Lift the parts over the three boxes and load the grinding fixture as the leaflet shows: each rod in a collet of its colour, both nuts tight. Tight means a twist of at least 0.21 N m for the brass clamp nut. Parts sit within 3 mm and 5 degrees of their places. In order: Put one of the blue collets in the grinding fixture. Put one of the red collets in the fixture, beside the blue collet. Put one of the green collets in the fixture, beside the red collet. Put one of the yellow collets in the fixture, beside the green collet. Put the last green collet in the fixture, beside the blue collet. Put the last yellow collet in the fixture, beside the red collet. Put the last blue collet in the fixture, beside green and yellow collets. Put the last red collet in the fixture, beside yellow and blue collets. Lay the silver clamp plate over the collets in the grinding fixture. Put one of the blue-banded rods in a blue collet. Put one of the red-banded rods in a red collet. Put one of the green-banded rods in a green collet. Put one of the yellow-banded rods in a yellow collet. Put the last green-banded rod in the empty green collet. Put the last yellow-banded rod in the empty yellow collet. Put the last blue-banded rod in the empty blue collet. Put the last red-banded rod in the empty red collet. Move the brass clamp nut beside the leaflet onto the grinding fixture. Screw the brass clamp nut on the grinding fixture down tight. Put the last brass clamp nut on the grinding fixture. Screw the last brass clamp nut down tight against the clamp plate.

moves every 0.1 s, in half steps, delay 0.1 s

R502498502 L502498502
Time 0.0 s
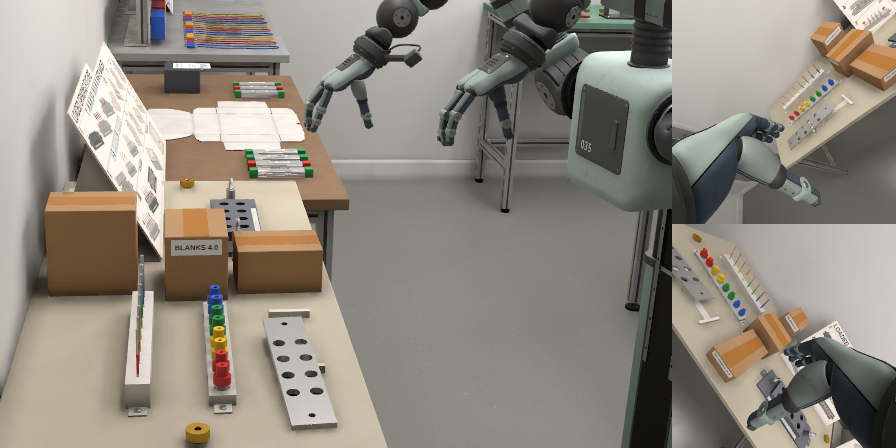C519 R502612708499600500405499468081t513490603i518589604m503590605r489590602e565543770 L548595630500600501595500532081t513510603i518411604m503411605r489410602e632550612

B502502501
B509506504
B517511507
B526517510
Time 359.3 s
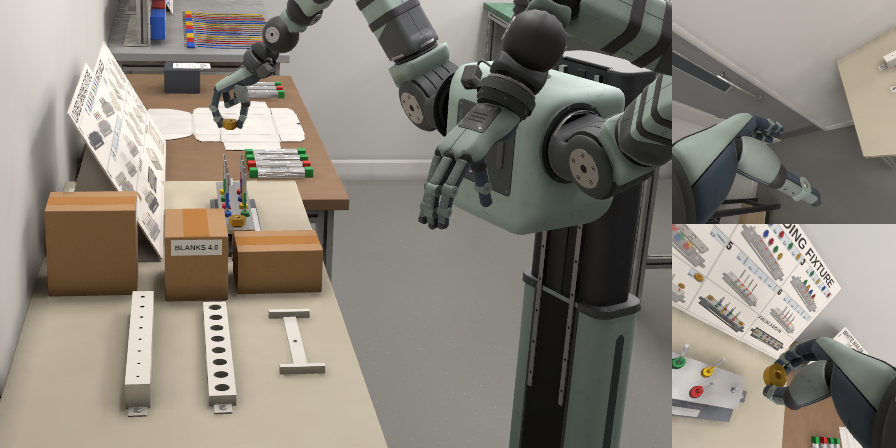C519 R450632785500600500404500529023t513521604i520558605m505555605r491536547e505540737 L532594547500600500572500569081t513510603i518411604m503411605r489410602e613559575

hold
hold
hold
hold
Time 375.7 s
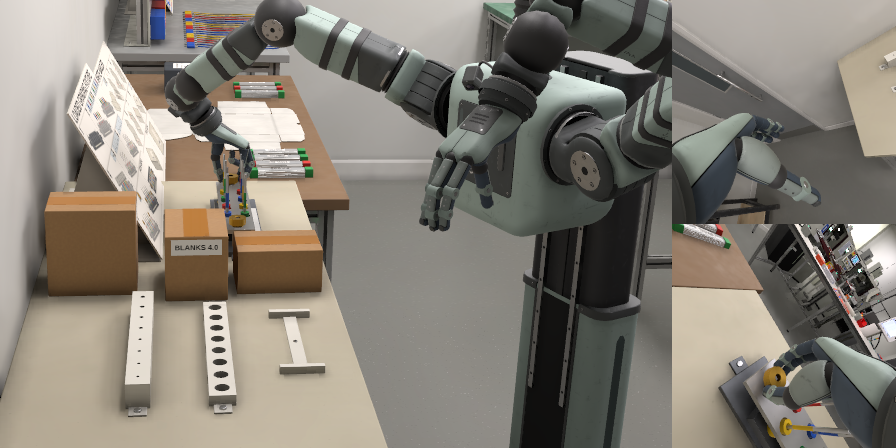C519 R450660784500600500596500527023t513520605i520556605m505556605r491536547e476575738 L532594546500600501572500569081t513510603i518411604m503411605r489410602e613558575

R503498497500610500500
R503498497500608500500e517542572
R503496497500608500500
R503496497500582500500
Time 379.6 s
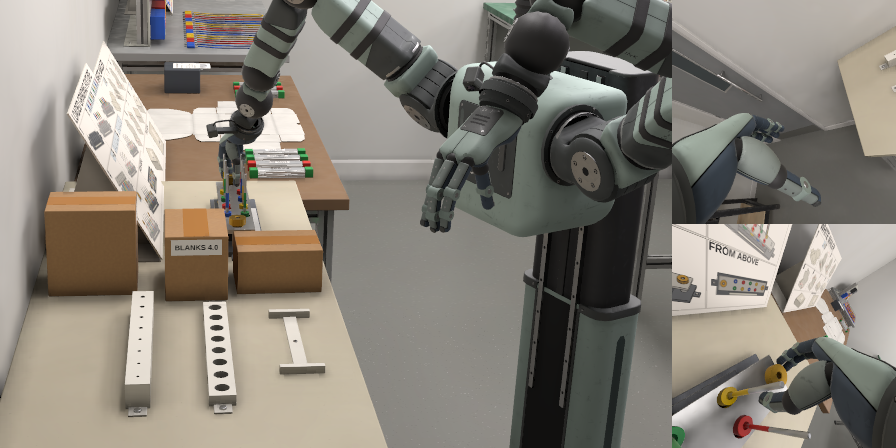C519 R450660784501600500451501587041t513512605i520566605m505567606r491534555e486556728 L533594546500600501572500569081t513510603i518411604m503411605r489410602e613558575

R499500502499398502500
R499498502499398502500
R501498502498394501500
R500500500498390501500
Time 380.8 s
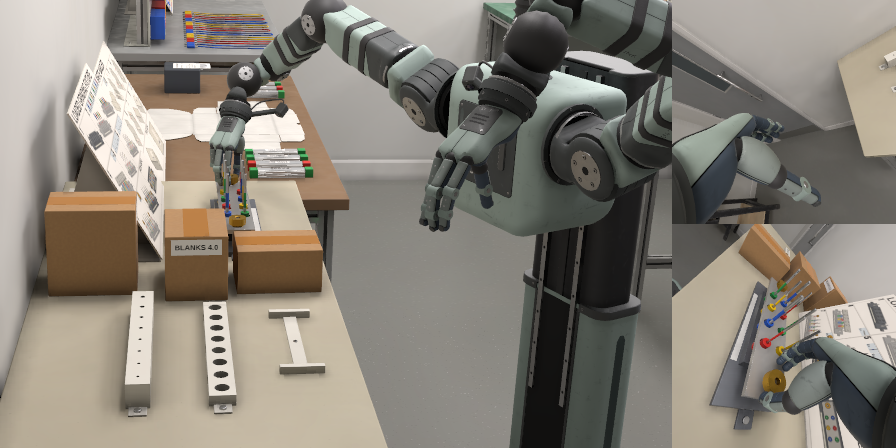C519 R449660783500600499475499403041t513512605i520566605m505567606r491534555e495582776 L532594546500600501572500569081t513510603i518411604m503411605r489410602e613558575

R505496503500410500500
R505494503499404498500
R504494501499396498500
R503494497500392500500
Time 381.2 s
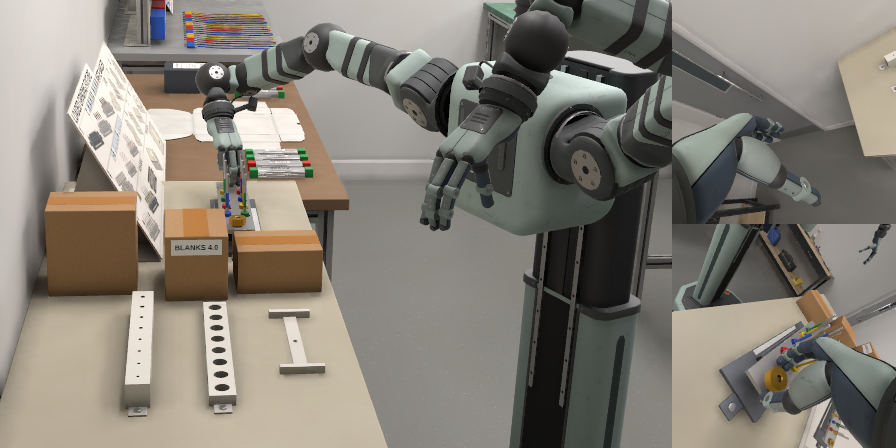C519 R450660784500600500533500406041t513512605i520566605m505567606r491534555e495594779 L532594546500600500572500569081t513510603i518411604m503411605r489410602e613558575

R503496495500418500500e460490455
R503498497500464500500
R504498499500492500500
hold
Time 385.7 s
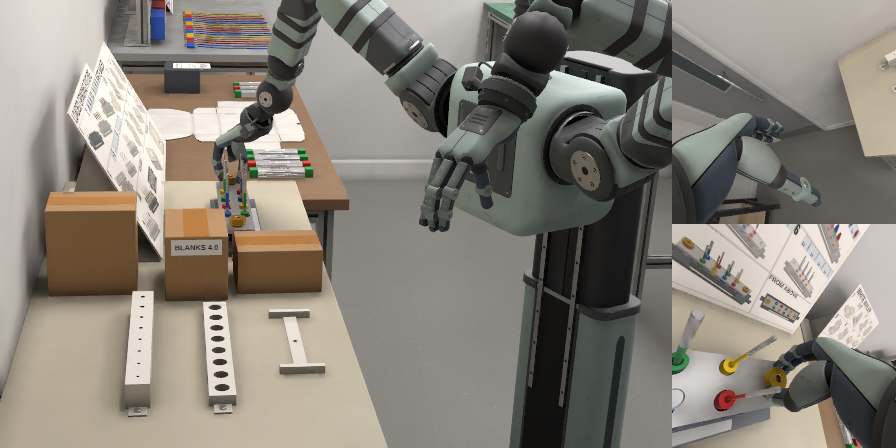C519 R449660785500600500422500563023t513520604i520556605m506556605r491536547e488554737 L532594546500600500572500569081t513510603i518411604m503411605r489410602e613558575

R504500499502608499500
R504500499502610499500
R504500499500612500500
R504500499500612500500
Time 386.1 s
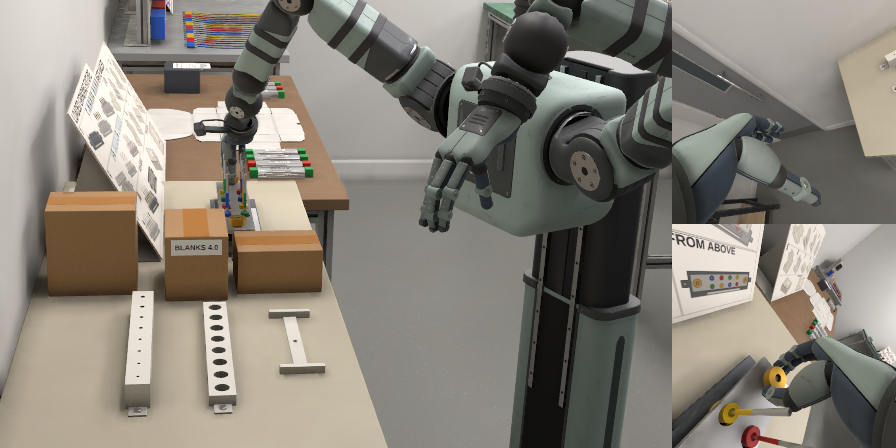C519 R450660785500600500489500599023t514520604i520556605m506556605r491536547e483559723 L532594546500600501572500569081t513510603i518411604m503411605r489410602e613558575

R504500499499612498500
R504498499501612498500t500510498i499493498m499493498
R503498497502610499500
R503498497500608500500
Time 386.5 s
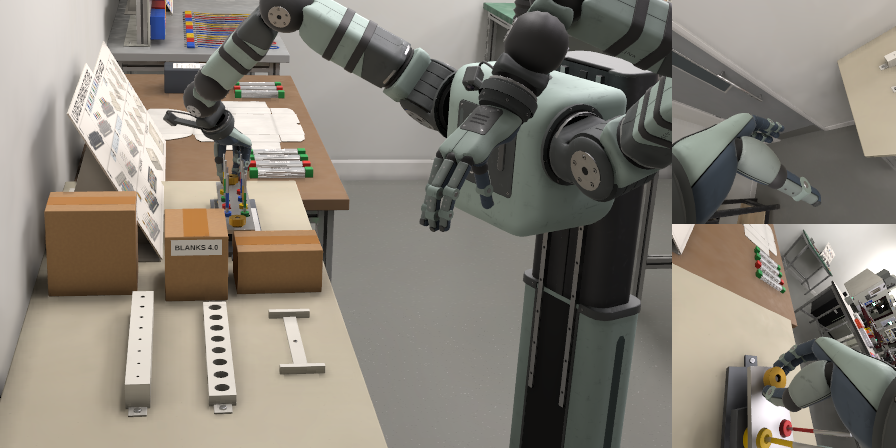C519 R450660785500600500566500575023t514520604i520556605m506556605r491536547e478568729 L532594546500600501572500569081t513510603i518411604m503411605r489410602e613558575

R503498497500610500500
R503498497500610500500
R503498497500608500500
R501496498500610500500e515544575
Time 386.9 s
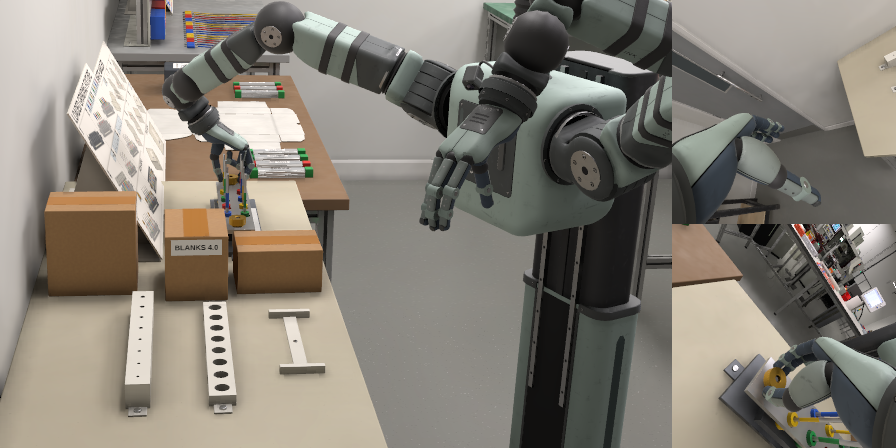C519 R450660785500600501599500514023t513519604i520555605m505556605r491536547e476580744 L532594546500600501572500569081t513510603i518411604m503411605r489410602e613558575

R501496498500610500500
R501496498500592500500
R501496498500550500500
hold
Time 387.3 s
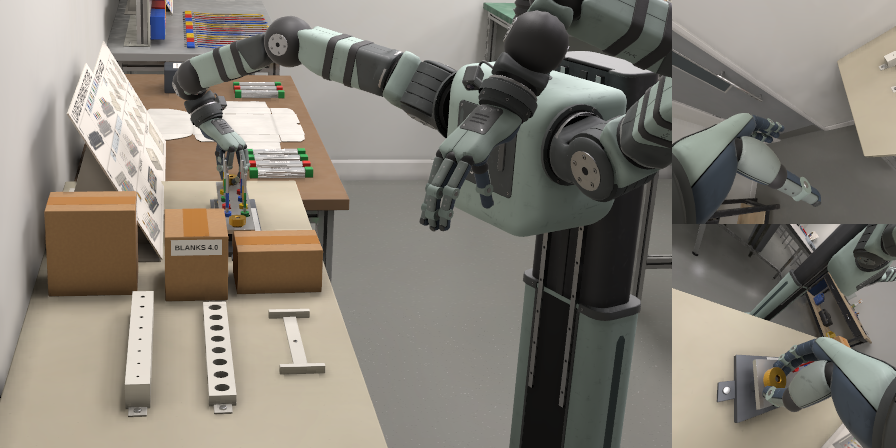C519 R450660784501600500579500438023t513519604i520555605m505556605r491536547e480588759 L532594546500600501572500569081t513510603i518411604m503411605r489410602e613558575

hold
hold
Rt499507499i500497500m500496499
Rt500501500i500499500m500499500
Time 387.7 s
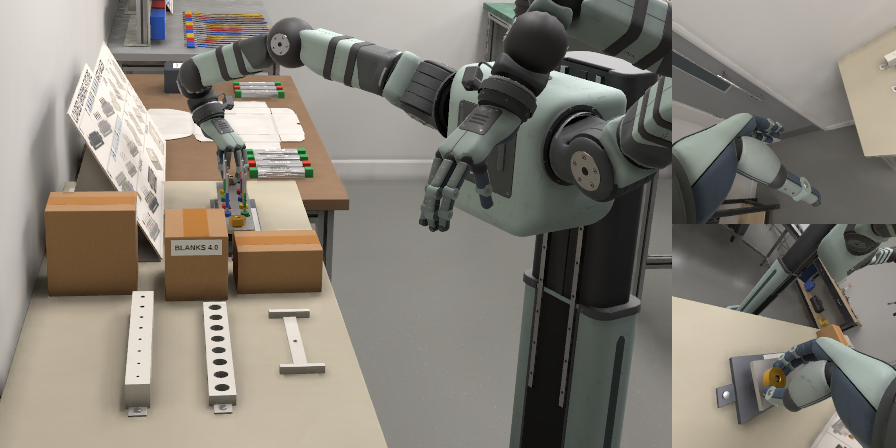C519 R450660784501600500569499428024t514519604i520555605m505556605r491536547e480588760 L532594546500600501572500569081t513510603i518411604m503411605r489410602e613558575

Rt500499500i500501500m500501500
R502498499501500502500
Rt500499500i500501500m500501500
Ri500501500m500501500
Rt500496500i500504500m500504500
Rt499493500i499509500m500509500r500499503
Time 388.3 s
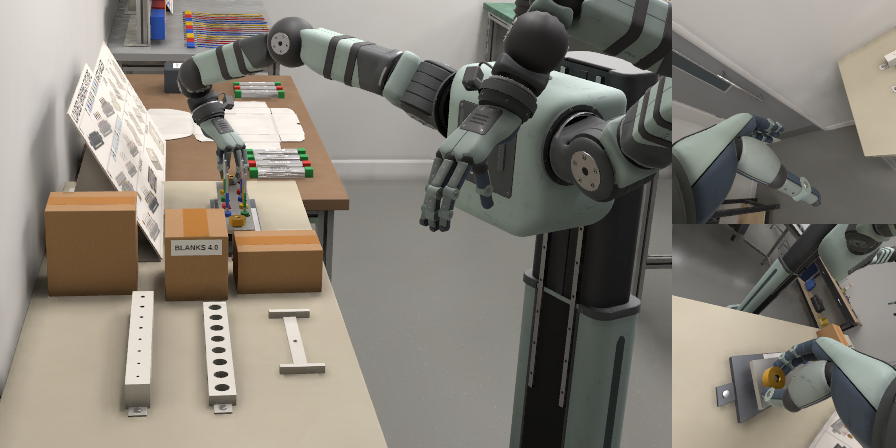C519 R450660784500600500569500428028t514517604i520558606m505558606r491536547e480588760 L532594546500600501572500569081t513510603i518411604m503411605r489410602e613558575

Rt499494500r500499504
Rt499497500r500499504
Ri500502500r500499505
Rr500499505
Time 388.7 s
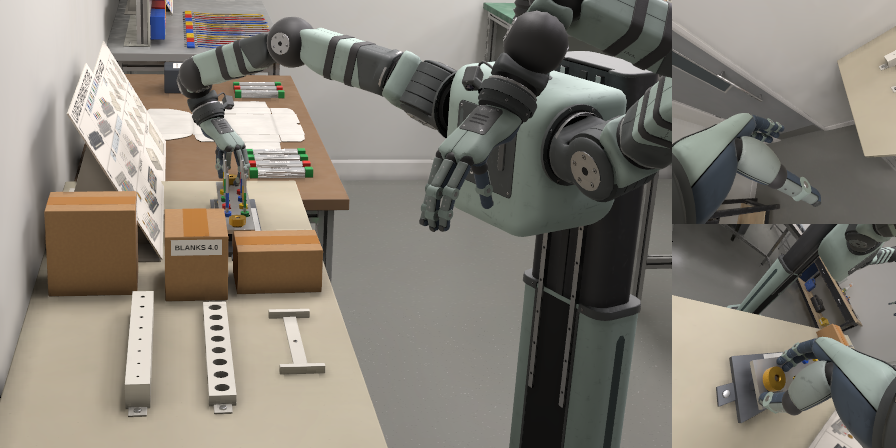C519 R450660784500600500569500428042t513511604i519566606m505566606r491535551e480588760 L532594546500600501572500569081t513510603i518411604m503411605r489410602e613558575

hold
hold
R504498499500482500500
R504498499500442500500
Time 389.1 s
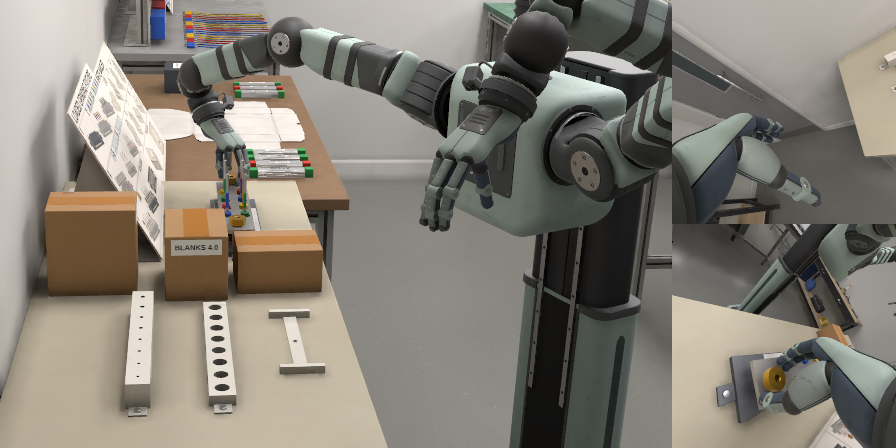C519 R450660784500600500570500429042t513511604i520566606m505566606r491534555e480588760 L532594546500600501572500569081t513510603i518411604m503411605r489410602e613558575

R504498499500406500500
R502498499500392500500
R502498499498392501500
R504498499498392501500
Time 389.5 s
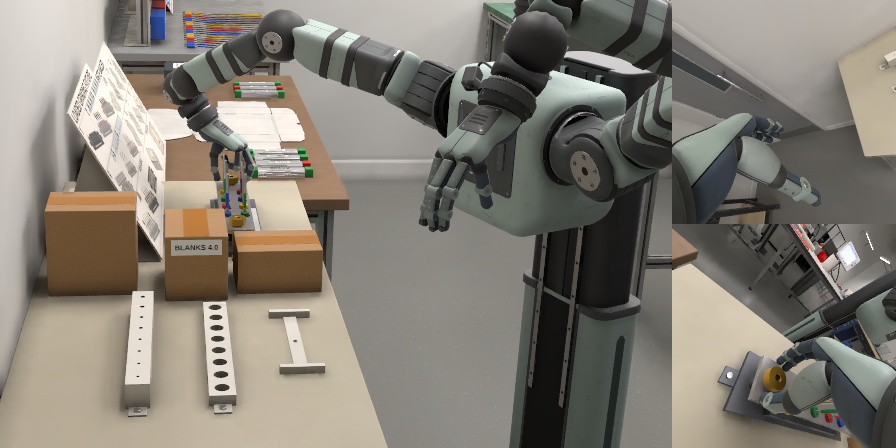C519 R450660784500600500599500488042t513511604i520566606m505567606r491534555e476583749 L532594546500600501572500569081t513510603i518411604m503411605r489410602e613558575

R504498501500390500500
R502496501500390500500
R502498501500390500500
R502500499498390501500
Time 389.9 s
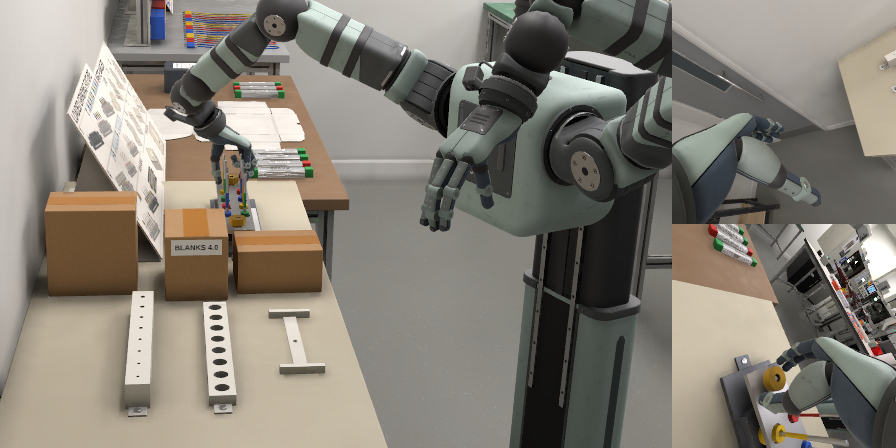C519 R450660784501600500576500565042t513511604i520566606m505567606r491534555e477572733 L532594546500600500572500569081t513510603i518411604m503411605r489410602e613558575

R501500502499392502500
R501498502499390502500
R501498502501390502500
R501500502501392502500
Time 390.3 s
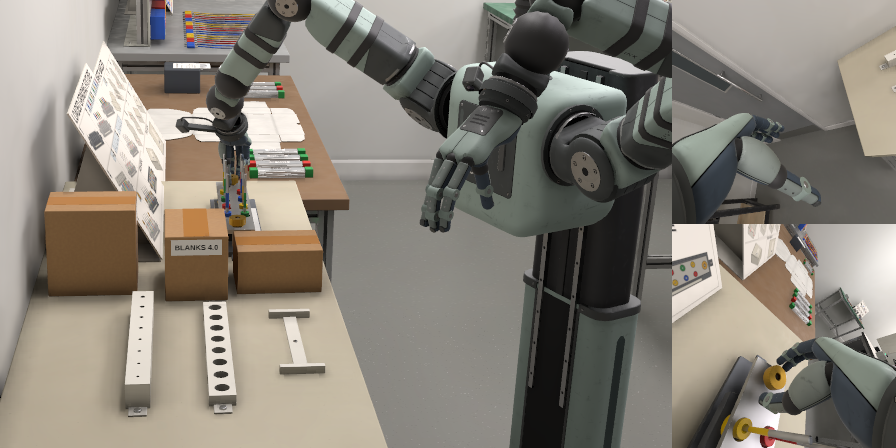C519 R450660784501600500505500600042t513511604i520566606m505567606r491534555e482561724 L532594546500600501572500569081t513510603i518411604m503411605r489410602e613558575

R500500500498392501500
R500500500498392501500
R501500502499396502500
R501500502499398502500
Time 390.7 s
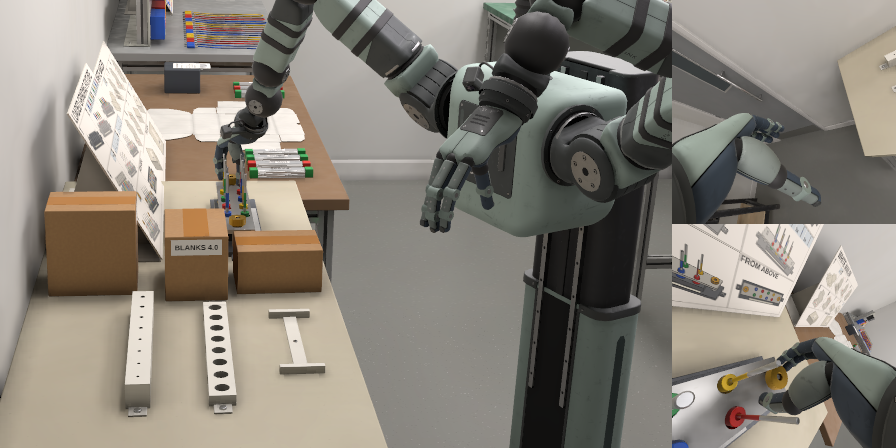C519 R450660784501600500432501574042t513511604i520566606m505567606r491534555e487555731 L532594546500600501572500569081t513510603i518411604m503411605r489410602e613558575

R499498502498398501500
R499498502498394501500
R500498500499392502500
R502500499499388502500
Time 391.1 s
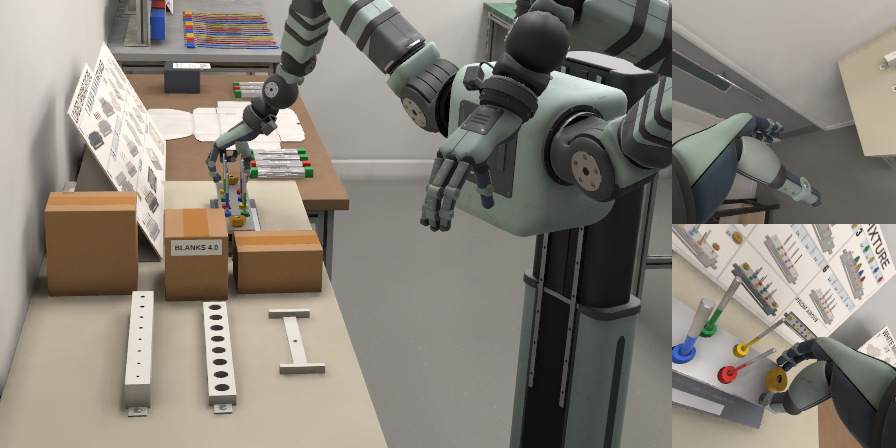C519 R450660784500600500400500507042t513511604i520566606m505567606r491534555e493556751 L533594546500600501572500569081t513510603i518411604m503411605r489410602e613558575

R502500501498388501500
R502500501500388500500
R504498499498390501500
R504498499498390501500
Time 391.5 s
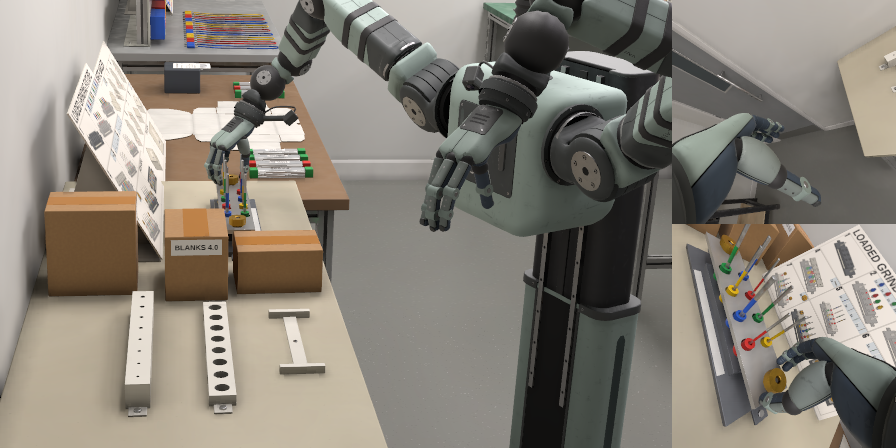C519 R449660784500600500421500439042t513511604i520566606m505567606r491534555e494567766 L532594546500600501572500569081t513510603i518411604m503411605r489410602e613558575

R504500499498392501500
R504500501500402500500
R504500505502412499500e515576539
R504496505502412499500
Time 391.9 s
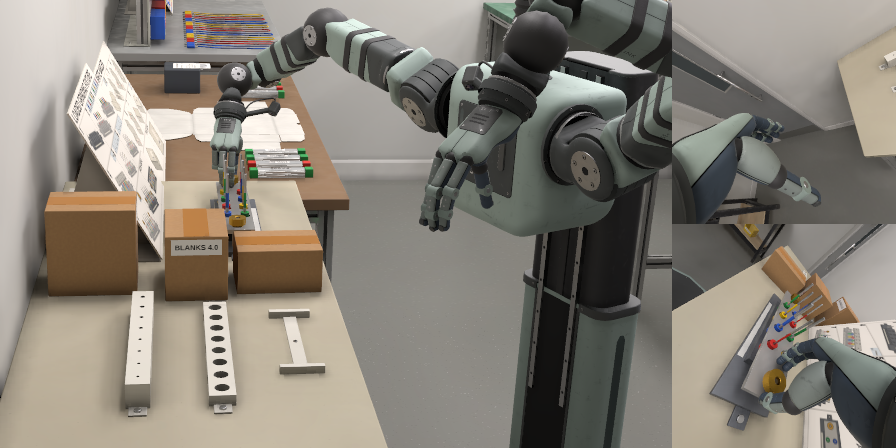C519 R450660784500600500495500400042t513511604i520566606m505567606r491534555e496586778 L532594546500600501572500569081t513510603i518411604m503411605r489410602e613558575

R506492500500404500500
R506494500500398500500
R502494499500392500500
R501498498499406498500
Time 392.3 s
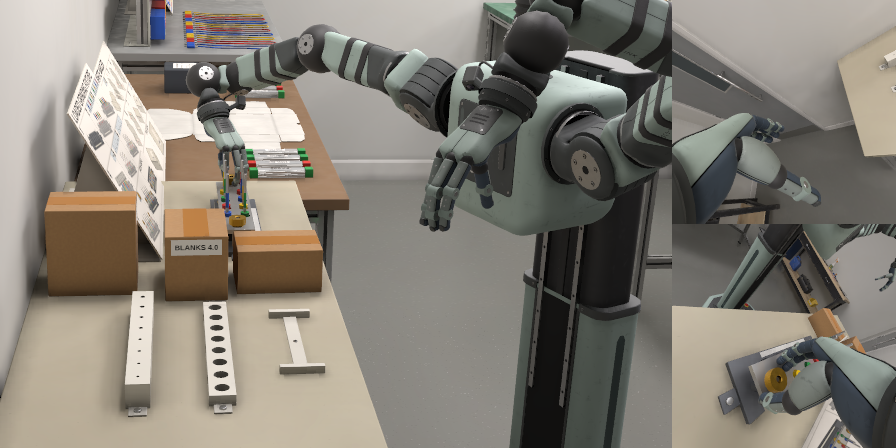C519 R450660784500600500562500421042t513511604i520566606m505567606r491534555e493594778 L532594546500600501572500569081t513510603i518411604m503411605r489410602e613558574

R503498497498448499500e475492470
hold
hold
hold
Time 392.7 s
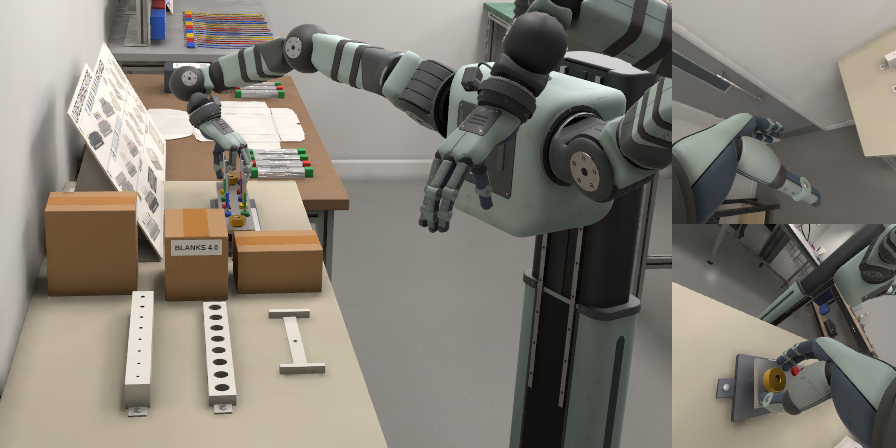C519 R450660784501600499584499446042t513511604i520566606m505567606r491534555e488593772 L532594546500600501572500569081t513510603i518411604m503411605r489410602e613558575

Rt500503500i500497500m500496500
Rt500505500i500495500m500494500
Rt500505500i500495500
R502498499t500505500i500494500m500494500
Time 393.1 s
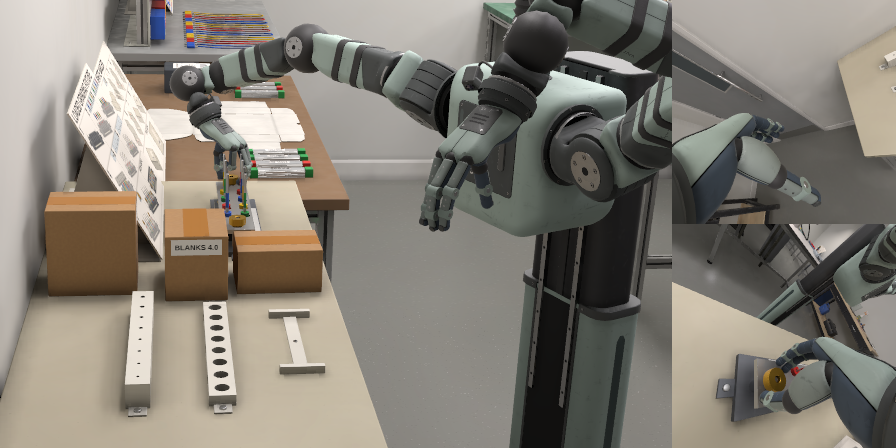C519 R450660784501600499584499446036t513514605i520563606m505562606r491534555e488593772 L532594546500600501572500569081t513510603i518411604m503411605r489410602e613558575

Rt500504500i500494500m500494500
Rt500504500i500494500m500494500
Rt500504500i500494500m500494500
Rt500501500i500498500m500498499
Rt500505499i500497499m500496498
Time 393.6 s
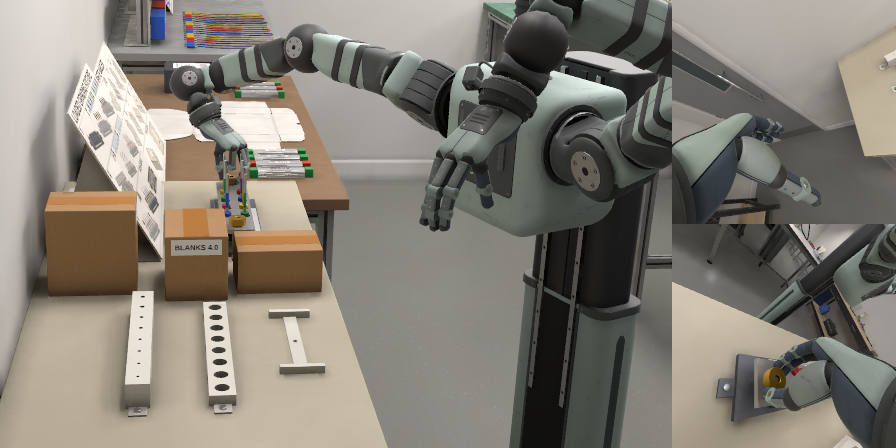C519 R450660784501600499584499446025t513518605i520556606m505556607r491534555e488593772 L532594546500600501572500569081t513510603i518411604m503411605r489410602e613558575

Rt501510498i499496498m500495497r500500498
Rt501512497i499494498m500494497
Rr500500497
Rt501512498i499493499m500493498
Rr500500498
Ri499493498r500500498
hold
Rt501512497r500500498
hold
Rr500501498
R502498499502518501500
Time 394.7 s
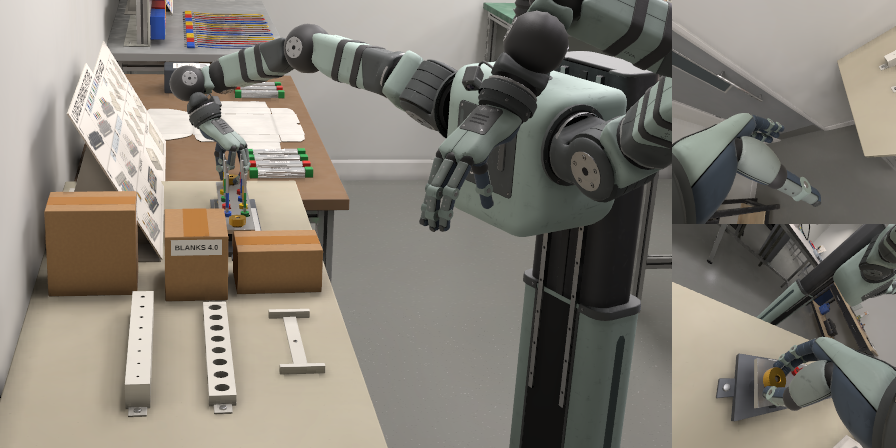C519 R450660784501600499584499446023t513520605i520555605m505556606r491534550e488593772 L532594546500600501572500569081t513510603i518411604m503411605r489410602e613558575

R502498499502558501500
R502498499501592502500r500501499
R502500499500606500500
R502500499500606500500
